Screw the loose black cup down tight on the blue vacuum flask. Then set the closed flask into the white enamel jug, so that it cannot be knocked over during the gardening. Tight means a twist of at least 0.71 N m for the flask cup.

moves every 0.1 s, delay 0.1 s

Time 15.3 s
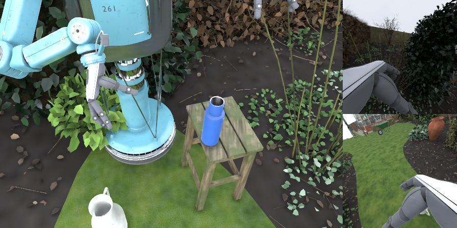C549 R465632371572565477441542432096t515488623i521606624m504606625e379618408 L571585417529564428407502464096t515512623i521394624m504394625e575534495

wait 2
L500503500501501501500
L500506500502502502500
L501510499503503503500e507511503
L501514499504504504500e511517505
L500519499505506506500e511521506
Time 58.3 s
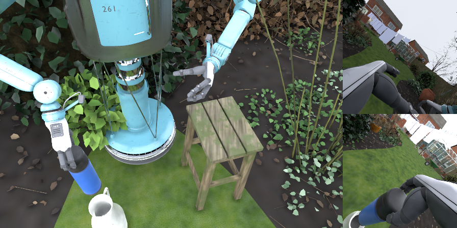C549 R418680363500600500521501402065t515507624i521589625m503586625e355591406 L510644408407505463463500593096t515512623i521394624m504394625e577613504

R500499500
hold
R501498500
hold
hold
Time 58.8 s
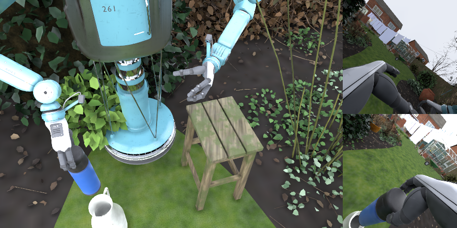C549 R418680363500600500521501402065t515507624i521589625m503586625e355591406 L510644408407505463463500593096t515512623i521394624m504394625e577613504

Rt499519499m502494500
hold
hold
hold
hold
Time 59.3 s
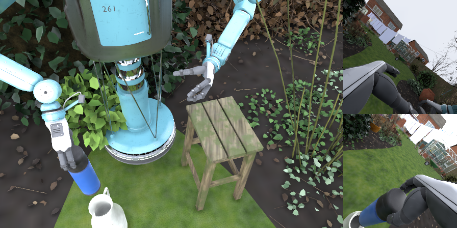C549 R418680363500600500521500402065t513507625i521588626m503586626e355591405 L510644408407505463463500593096t515512623i521394624m504394625e577612504

R500500500t502519498i498487499 L500501501
R500504500e494514505 L500505500e500505501
R500511500e490529509 L500511500e500512500
R499518501e489538510 L500518500e501519500
R500522500e491541509 L501523499e501522499
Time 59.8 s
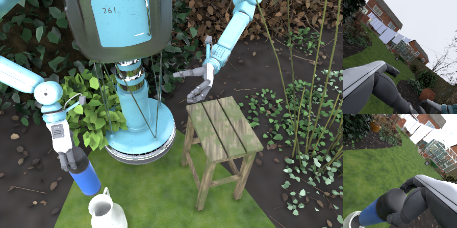C549 R418683363500600501521501402065t514507624i521588625m503586626e353597407 L510646408407505463463500593096t515512623i521394624m504394625e576615504

R500527500e493542509 L501528500e500525498
R500526500e495538507 L500527500501500500500e500524498
R500522500500500500500e495533505 L500523500e501522499
R500520500e496530503 L500521500500500500500e502521499
R500520500e496530503 L500521500e502521498
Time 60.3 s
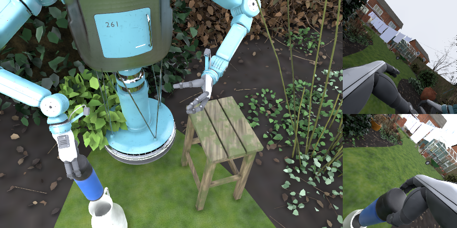C549 R418697363499600501521501402065t514507624i521588625m503586626e350621411 L510661408407506463463499593096t515512623i521394624m504394625e577629503

R500520500e496530503 L500521500e502521498
R500519500e496529503 L500520500e502520499
R501518501e497528502 L500519501e502520499
R500519500t502519499e497528502 L500520500e502520499
R500520500e497530504 L500521500e502521498
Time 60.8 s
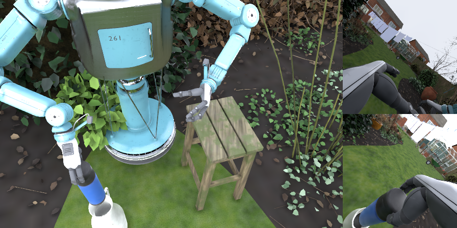C549 R418707363500600501521501402065t514507624i521588625m503586626e348634412 L510671408407506463463499593096t515512623i521394624m504394625e578638503

R500519500e497531505 L500520500e502520498
R500517500e497531505 L500518501e502519499
R500512500e496529505 L500514501e503518500
R501506500e497523506 L500508500499500500500e502512501
R501500500499500500500e499512506 L500502500
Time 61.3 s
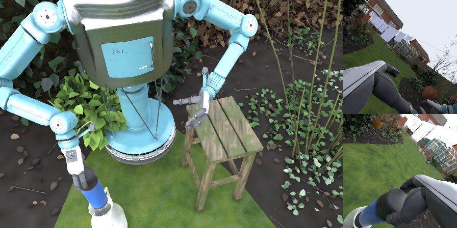C549 R418717363500600501521501402065t515507624i521588625m503586626e347650415 L510681408407506463463499593096t515512623i521394624m504394625e579648502

Re500503504
hold
hold
hold
hold
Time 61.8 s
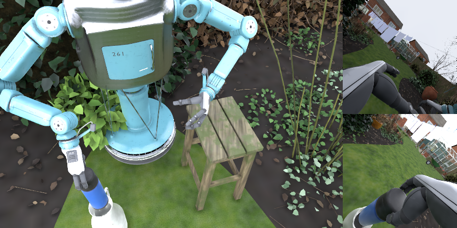C549 R418717363500600500521500402065t515507624i521588625m503586626e347653416 L510681408407505463463500593096t515512623i521394624m504394625e579649502

hold
hold
R498509499
R497518498500500501500
R498524499
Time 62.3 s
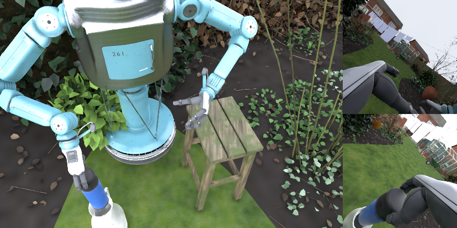C549 R418719363499600500521500402065t515507624i521588625m503586626e347654416 L510681408407505463463500593096t515512623i521394624m504394625e579649502

R500524499
R501525501
R501525500
R500526501
R500526500
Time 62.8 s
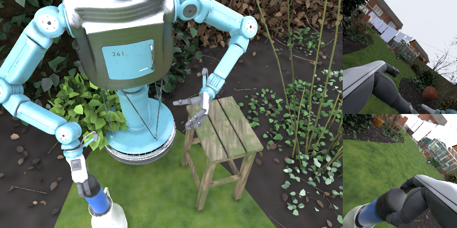C549 R417732363499600500521500402065t515507625i521588625m503586626e351659418 L510681408407506463463500593096t515512623i521394624m504394625e579649502

R500529500
R500534500
R500540500e517515502
R500545500
R500546500
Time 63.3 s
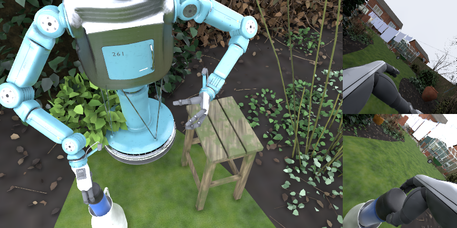C549 R417750363499600500521500402065t515507625i521588625m503586626e358667420 L510681408407506463463500593096t515512623i521394624m504394625e579649502

R500547501
R500546500
R501544500
R500535500
R499526500
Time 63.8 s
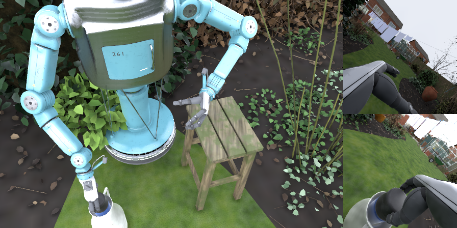C549 R418775363499600500521500402065t515507625i521588625m503586626e374678423 L510681408407506463463500593096t515512623i521394624m504394625e579649502

R499519500
R500514500
R500507500
hold
R500499500
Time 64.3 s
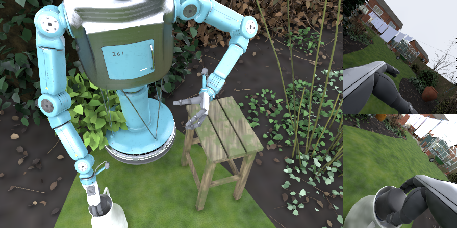C549 R417786363499600500521500402065t515507625i521588625m503586626e387681424 L510681408407506463463500593096t515512623i521394624m504394625e579649502

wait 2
Rt501510500i499493500m501497500
R500500500t500501500i500499500m500499500
R500501500t500499500i500501500m500501500
Rt500499500i500502500m500502500
R500500500t500499500i500502500m500503500
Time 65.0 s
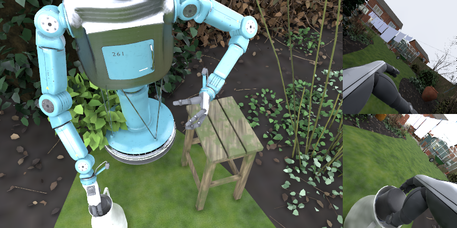C549 R417786363499600500521500402068t515505625i521589625m503587626e387681424 L510681408407506463463500593096t515512623i521394624m504394625e579649502

R499501500t500495500i500505500m500506500
R500502500t500491500i500508500m501509500
R500500500i500506500
R500490499
R499479500e467492496
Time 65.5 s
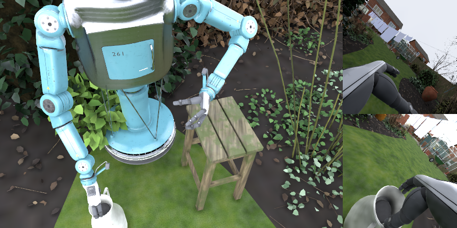C549 R418786363499600500521500402085t515497625i521597625m504596626e385681424 L510681408407505463463500593096t515512623i521394624m504394625e579649502

R499470501
R500465503
R499461506
R498459510
R498460513
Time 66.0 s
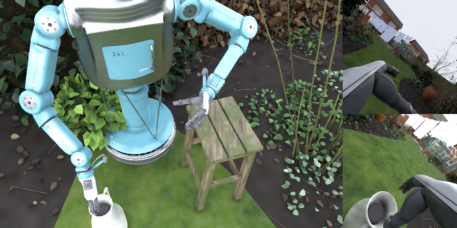C549 R417770364498600500521500402086t515496624i521598625m504597626e369675423 L510681408407505463463500593096t515512623i521394624m504394625e579649502

R498464514e472483501
R498473512
R499481507
R499490504
hold
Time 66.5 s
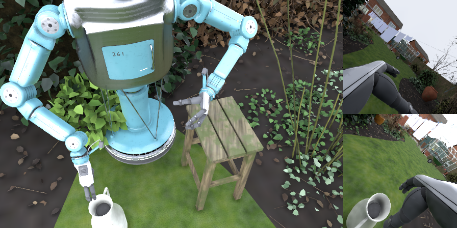C549 R416754370499600500521500402086t515496624i521598625m504597626e356668425 L510681408407505463463500593096t515512623i521394624m504394625e579649502

hold
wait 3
R500501499
hold
hold
hold
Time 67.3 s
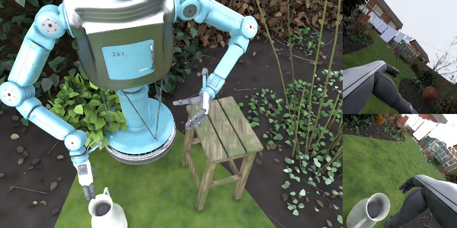C549 R416753370499600500521500402086t515496624i521598625m504597626e355668425 L510681408407505463463500593096t515512623i521394624m504394625e579649502

hold
hold
hold
hold
hold
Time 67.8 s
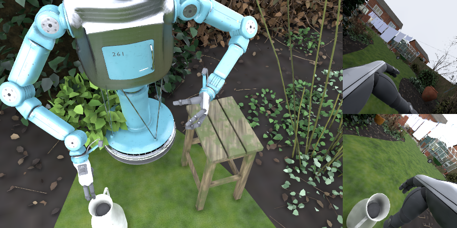C549 R416753370499600500521500402086t515496624i521598625m504597626e355668425 L510681408407505463463500593096t515512623i521394624m504394625e579649502

hold
hold
hold
hold
hold
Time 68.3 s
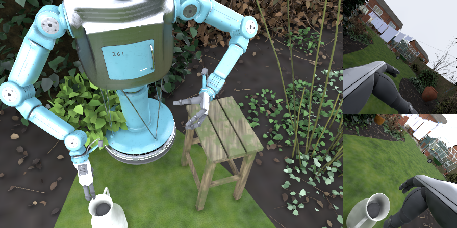C549 R416753370499600500521500402086t515496624i521598625m504597626e355668425 L510681408407505463463500593096t515512623i521394624m504394625e579649502

done
